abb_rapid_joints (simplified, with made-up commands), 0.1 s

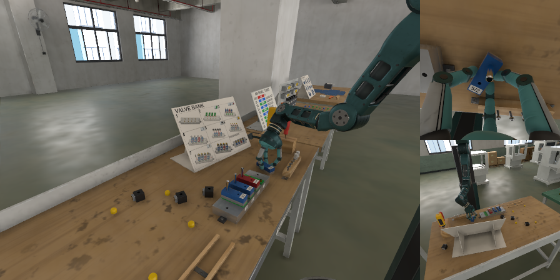R joints 30 16 71 40 -90 84, 447 -130 27, 0 0 -100, -43 -90 0, 26, tips 0 -34 153, 13 8 150, -12 7 151. Torso joints 842. Base. Camera 224 732 493, 49 -79 -38, -85 -53 1
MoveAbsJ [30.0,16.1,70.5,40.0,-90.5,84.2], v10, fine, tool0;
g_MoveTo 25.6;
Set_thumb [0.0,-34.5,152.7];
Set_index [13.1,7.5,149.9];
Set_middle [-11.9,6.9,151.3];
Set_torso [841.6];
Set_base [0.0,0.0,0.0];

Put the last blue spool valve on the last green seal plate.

MoveAbsJ [29.9,15.9,72.3,40.0,-91.5,85.2], v80, fine, tool0;
g_MoveTo 10.9;
Set_thumb [0.0,-22.1,148.9];
Set_index [10.1,3.5,147.9];
Set_middle [-4.2,1.0,146.6];
Set_base [-0.1,0.0,0.0];
